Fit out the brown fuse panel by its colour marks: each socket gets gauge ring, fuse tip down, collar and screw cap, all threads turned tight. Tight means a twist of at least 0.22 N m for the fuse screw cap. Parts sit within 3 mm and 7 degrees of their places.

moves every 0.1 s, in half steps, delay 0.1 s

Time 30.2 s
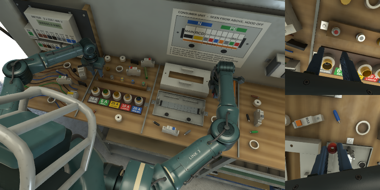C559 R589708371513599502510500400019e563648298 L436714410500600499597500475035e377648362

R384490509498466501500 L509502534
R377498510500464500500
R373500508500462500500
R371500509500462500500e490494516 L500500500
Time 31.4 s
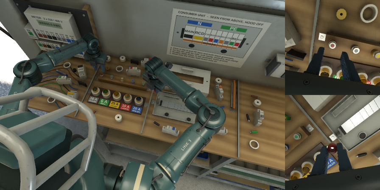C559 R508706377507599510580500441019e551643313 L437714416500600500597500475035e386650363

R371502509500462500500
R377508510500464500500
R395528507500466500500
R423550506498470501500
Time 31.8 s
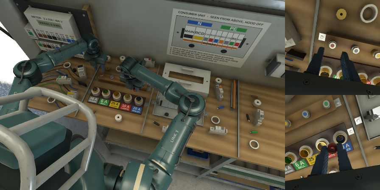C559 R485707378505599511592499461019e540644321 L437714416500600500597500475035e386650363

R458558503500478503500
R484552503501486502500
R497532500
hold
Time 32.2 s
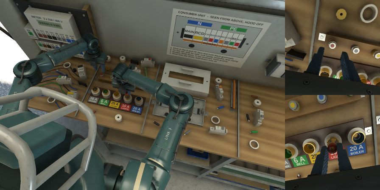C559 R477718379503599511597500475019e533650325 L437714416500600500597500475035e386650363

hold
hold
R500510500 L500518500
R500518500 L498536501e504510499
R500522500 L498552501500502500500
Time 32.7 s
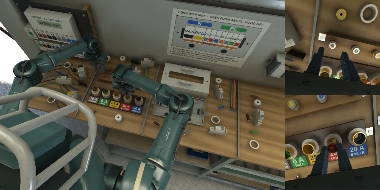C559 R477719379503599512597500474019e533651325 L437715416500600500597500475035e386650363

R502520499 L500552503
R502518499 L500544500
R500516500 L500530500500500500465
L500516500
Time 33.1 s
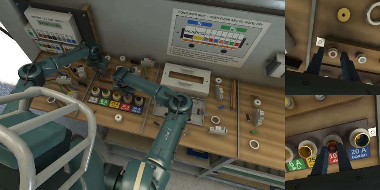C559 R477723378503599512597500475019e533653325 L437726416500600500597500474035e387655362

R500504500500500500510
hold
L500500500
hold
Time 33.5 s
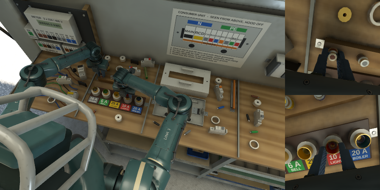C559 R477725378503599512597500474029e532654325 L437728416500600500597500474020e388656362

hold
hold
R500476500 L500478500
R502452499497500500506 L502452499
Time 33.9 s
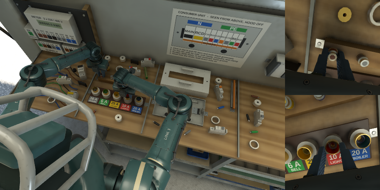C559 R478723378503599512597500474029e533653325 L437727416500600500597500474019e388655362

R514426502496500501500 L503418497
R534418504494500502500 L510402490
R566436511494500502500 L532416469e497452500
R594466514493500501500 L558448445e510464500
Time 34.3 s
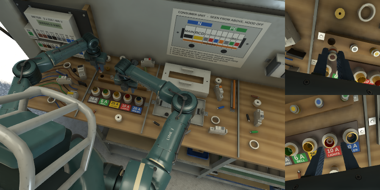C559 R482709379502600509597500475035e535647324 L439711415500600500597500475019e385649363

R610490519491500502500 L582478423e523480500
R613498519491500502500 L593494412e536490500
R613502519493500501500 L598500405e544492498
R608502519493500501500 L598502405e556494496
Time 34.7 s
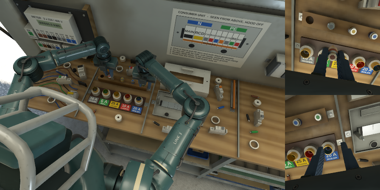C559 R508707384501600502597500475035e545646318 L458706396500600500597500474019e392643362

R588500514 L596508409
R563500511497500500500 L587518420
R533500506 L560532444
R510500502500500500500 L530538471
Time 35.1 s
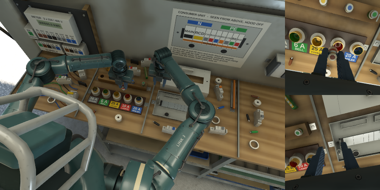C559 R522707386500600500597500475035e548646316 L476710380500600500597500474019e404645361

R500500500 L510528490
hold
hold
hold
hold
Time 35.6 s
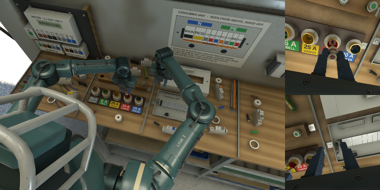C559 R522707386500600500597500475035e548646316 L477713378500600500597500474019e405647361

L500516503
L498530504
L498536501
L500528500
L500524500
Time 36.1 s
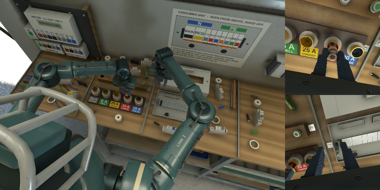C559 R522707386500600500597500475035e548646316 L477718379500600500597500474019e405649360

L498522501
L500522500
L500518500
L500510500
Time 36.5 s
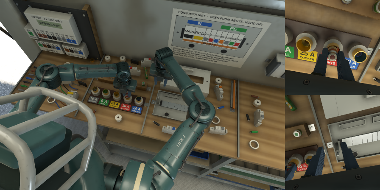C559 R522707386500600500597500475035e548646316 L477723379500600500597500474019e406652360

Le503494500
hold
hold
L500500500500500500510
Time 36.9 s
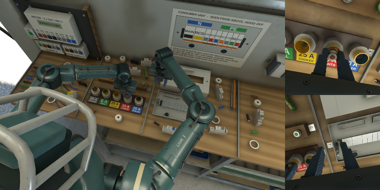C559 R522707386500600500597500475035e548646316 L477724379500600500597500474019e406652360

hold
hold
hold
hold
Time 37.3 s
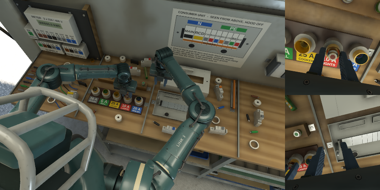C559 R522707386500600500597500475035e548646316 L477724379500600500597500474029e406652360

hold
L500496500
L500480500
L498458501
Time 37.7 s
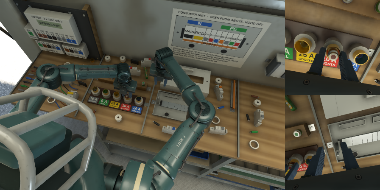C559 R522707386500600500597500475035e548646316 L477724379500600500597500474029e406652360

L490442510
R497500503 L482438525500498500505
R485502510 L463456550
R465502520 L448480573
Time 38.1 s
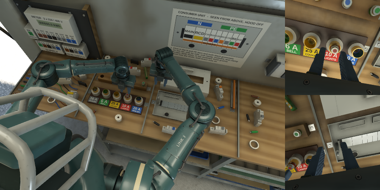C559 R522707386500600500597500474035e548646316 L475713381500600500597500475031e404647361

R442502534 L438498586e473496504
R426504545 L435502588
R419514550 L437502587
R424524546 L438506583
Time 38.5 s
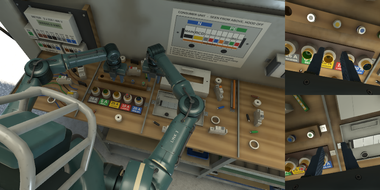C559 R511708392500600500597500475035e538647323 L463711398500600500597500475034e398646362

R448534531 L453514563
R474538516 L470520542
R494524505 L487516518
R498510501
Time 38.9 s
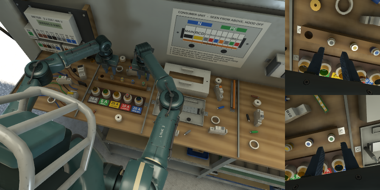C559 R500714399500600500597500474035e524651329 L453714411500600499597500475034e397649362

L500500500
hold
hold
hold
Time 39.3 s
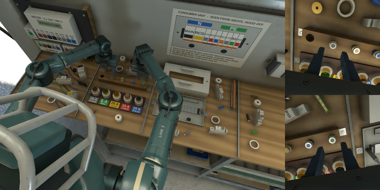C559 R500715399500600500597500475035e524652329 L453714412500600500597500475034e398650362

hold
hold
hold
hold
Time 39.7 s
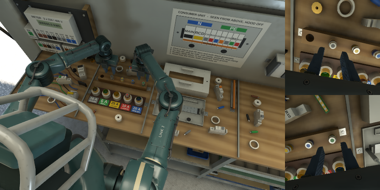C559 R500715399500600500597500475035e524651329 L453714412500600500597500475034e398650362

hold
hold
R501518502 L500518500
R500536503 L501536502
R500552503 L501552502
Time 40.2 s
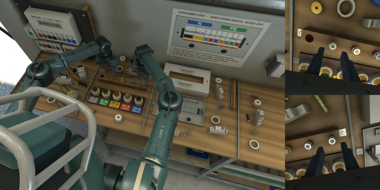C559 R500717400500600500597500475035e524652329 L453717412500600500597500475034e398650362

R501552502 L500554500
R500542500 L500544500
R498530501500500500465 L500530500500500500465
R500516500 L500516500
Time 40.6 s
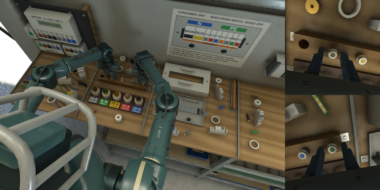C559 R500727400500600500597500475035e522657329 L453726412500600500597500475034e400656361

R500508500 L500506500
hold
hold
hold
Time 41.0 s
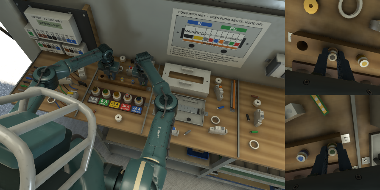C559 R500728400500600500597500474020e521658329 L453728412500600500597500475019e400657361

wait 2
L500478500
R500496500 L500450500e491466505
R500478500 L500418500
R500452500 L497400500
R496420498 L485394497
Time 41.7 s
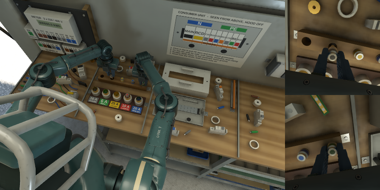C559 R500727400500600500597500474020e521658329 L453719412500600500597500475019e399651362

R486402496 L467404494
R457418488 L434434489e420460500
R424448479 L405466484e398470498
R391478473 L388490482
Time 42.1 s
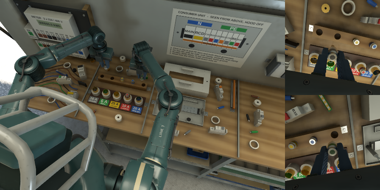C559 R494709398500600500597500474021e523648330 L443699410500600501597500475019e382640362

R372492469 L387498481
R366500467 L387500481
R368502467 L392500481
R374510468 L411500485e426496472
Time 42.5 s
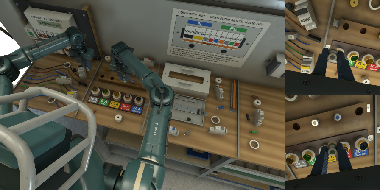C559 R471707393500600500597500474020e515647332 L423698407500600500597500475019e365640359

R386518471 L437502489
R422532480 L467502494
R458540490
R486528496
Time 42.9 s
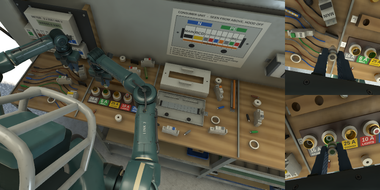C559 R448711387500600500597500474020e499650333 L408698404500600500597500475019e353640354

R497510500
hold
hold
R501516502
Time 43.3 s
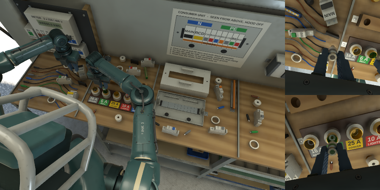C559 R446714386500600500597500474020e499651333 L408698404500600500597500475019e353640354

R500532503
R498534501
R498528501
R500522500 L500498500
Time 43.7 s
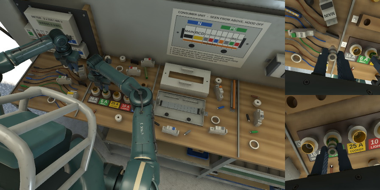C559 R446719387500600500597500474020e498654333 L408698404500600500597500475019e353640354

R500522500
R500520500
R500520500
hold
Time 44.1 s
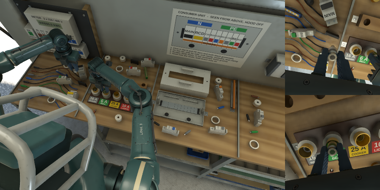C559 R446724387500600500597500474020e497656333 L408698404500600500597500475019e353640354

hold
hold
R501500502500500500510
hold
hold
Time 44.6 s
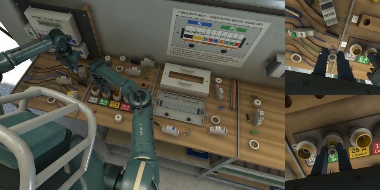C559 R446725387500600500597500474023e497657333 L408698404500600500597500475019e353640354

hold
hold
hold
R500496500
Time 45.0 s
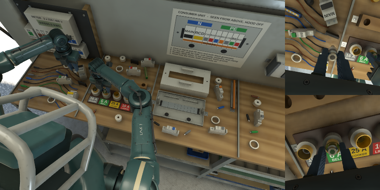C559 R446725387500600500597500474030e497657333 L408698404500600500597500475019e353640354

R499480498
R503460500500498500500
R515442506502496499500
R528438513504494499505 L502500499
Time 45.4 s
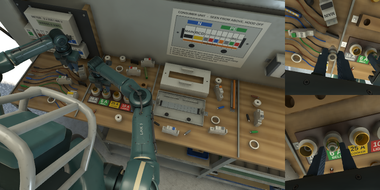C559 R447719387500600500597500475030e499653333 L408698404500600500597500475019e353640354

R556454524507494499500 L514500492
R583480536509492498500 L529502482
R598496545507492497500 L550502470
R599498546506490498500 L567506459
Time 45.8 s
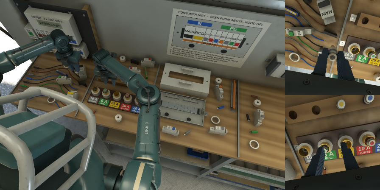C559 R457712392501600505598500480035e506649333 L411698403500600500597500475019e354640354

R599500546507490499500 L576512454
R596504543507492499500 L573524457500502500500e538502515
R572514532506494498500 L558544466e534510514
R548520521504496499500 L537562475e523520510
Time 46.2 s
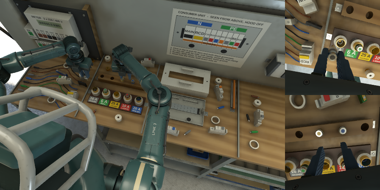C559 R480712402501599510599500486035e516650331 L427702393500600500597500474019e362641358

R520518509 L517560489
L506544498
L500524500
hold
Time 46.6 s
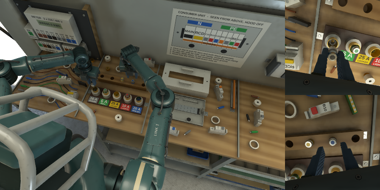C559 R484715404501599512599500488035e517651331 L431712391500600500597500474019e364644359

hold
hold
hold
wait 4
R500516500 L501516502
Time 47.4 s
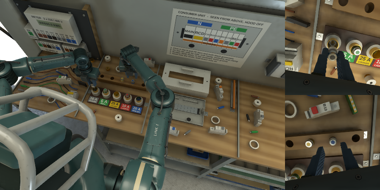C559 R484715404501599512599500488035e517651331 L431713391500600500597500474019e364645359

R500536500 L503532500
R500552500 L502536499
R501554502 L500528500
R501542502 L498522501
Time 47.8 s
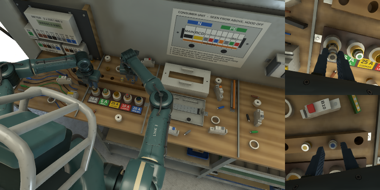C559 R484723404501599511599500488035e516655331 L431719391500600500597500474019e365648359

R500530500502500499465 L500522500
R500516500 L499522498
R499508498500500500500 L499518498
L500510500
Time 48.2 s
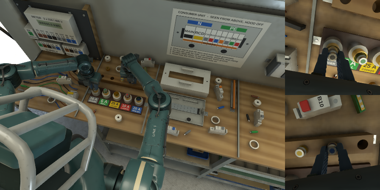C559 R484728404502599512599500488020e515658331 L431723391500600500597500474019e365650359

hold
hold
hold
R500482500 L500500500500500500510
R500460500
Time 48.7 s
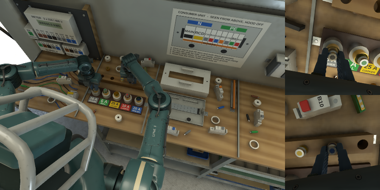C559 R484728404502599512599500488020e515658331 L431724391500600500597500474019e365651359

R500432500
R500414500 L500496500
R500402500 L500482500
R500404500 L500464500
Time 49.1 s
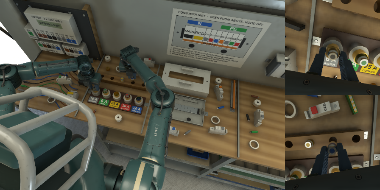C559 R484711404502599512599500488020e518649331 L431723391500600500597500474029e365650359

R499424498e502472499 L500442500e493468498
R500446500e499466498 L500426500500500500505e492462496
R500474500 L500432500e495464497
L500450500e499476498
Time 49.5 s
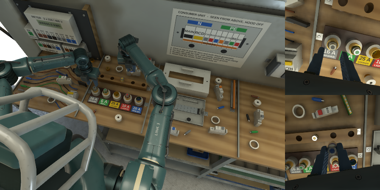C559 R484699404502599512599500488020e518644331 L431711391500600500597500474034e364645359

L499476498
L500490500
hold
hold
B500498495
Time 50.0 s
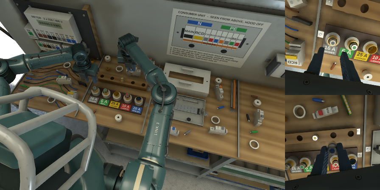C559 R484698404502599512599500488020e518642331 L431706391500600500597500474034e364642359

B502493481
B504487462
B505482448
B505480444
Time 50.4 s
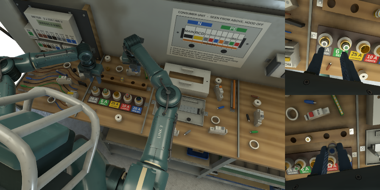C559 R498698400503599512598499481020e529642323 L444706391500600500595500467034e378642365

B505482450
B504488465
B501495485
hold
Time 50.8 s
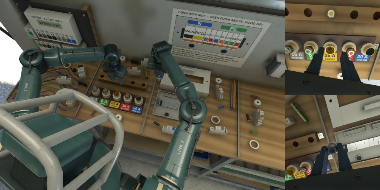C559 R522699392503599511595500469020e541642314 L467706389500600500590500456034e395642371

hold
L500500500
hold
hold
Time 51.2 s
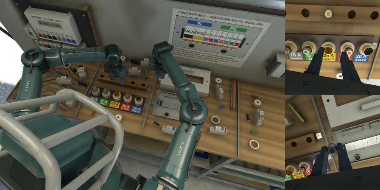C559 R522698392504599511595500469020e540642314 L467706389500600500590500456034e395642371

hold
L501508517500502500500
L503516539500504500500
L503528564500506500500
